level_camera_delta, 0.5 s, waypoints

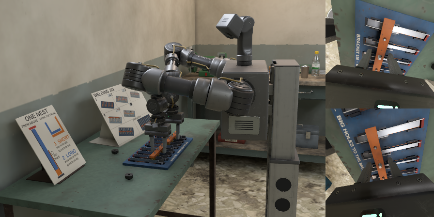R 29 606 1835, 0 100 0, -94 0 33, 46. L -38 607 1650, 0 100 0, -94 0 33, 46. Base. Camera 655, -1 24 97, 100 3 0

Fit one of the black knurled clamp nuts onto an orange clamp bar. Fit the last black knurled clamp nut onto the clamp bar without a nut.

R497468499 L499468497500500500500 B500500500
